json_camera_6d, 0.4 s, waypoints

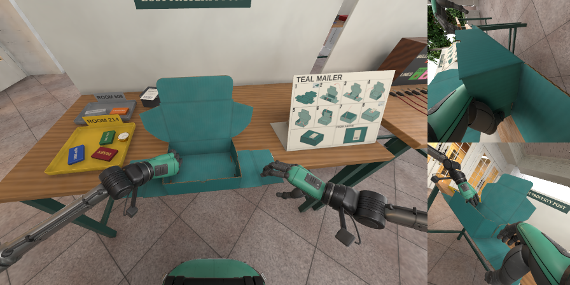R 192 136 486, -48 32 82, -58 -81 -2, 70, tips 15 4 125, 21 89 125, 4 89 125, -12 89 121, -27 90 109. L -165 72 568, -17 -20 97, -99 0 -17, 0, tips 13 -38 122, 22 -51 126, 5 -51 121, -13 -48 121, -28 -50 109. Base. Head 0 39. Camera 1279, 0 -68 -73
{"right": {"position": [0.192, 0.136, 0.486], "rotation": [-0.657, 0.484, -0.579, -0.582, -0.813, -0.020], "gripper": 0.070, "thumb": [0.015, 0.004, 0.125], "index": [0.021, 0.089, 0.125], "middle": [0.004, 0.089, 0.125], "ring": [-0.012, 0.089, 0.121], "little": [-0.027, 0.090, 0.109]}, "left": {"position": [-0.165, 0.072, 0.568], "rotation": [-0.038, 0.980, 0.197, -0.985, -0.004, -0.171], "gripper": 0.000, "thumb": [0.013, -0.038, 0.122], "index": [0.022, -0.051, 0.126], "middle": [0.005, -0.051, 0.121], "ring": [-0.013, -0.048, 0.121], "little": [-0.028, -0.050, 0.109]}, "base": [0.000, 0.000, 0.000], "head": [0.002, 0.682]}

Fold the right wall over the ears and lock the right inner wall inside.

{"right": {"position": [0.210, 0.157, 0.467], "rotation": [-0.580, 0.548, -0.603, -0.598, -0.789, -0.141], "gripper": 0.070, "thumb": [0.015, 0.004, 0.124], "index": [0.021, 0.089, 0.126], "middle": [0.004, 0.090, 0.125], "ring": [-0.012, 0.089, 0.121], "little": [-0.027, 0.091, 0.109]}, "left": {"position": [-0.167, 0.078, 0.574], "rotation": [-0.050, 0.978, 0.204, -0.984, -0.013, -0.180], "gripper": 0.000, "thumb": [0.020, -0.073, 0.102], "index": [0.017, -0.023, 0.111], "middle": [0.005, -0.051, 0.121], "ring": [-0.012, -0.043, 0.119], "little": [-0.028, -0.050, 0.109]}, "base": [0.000, 0.000, 0.001], "head": [0.006, 0.682]}
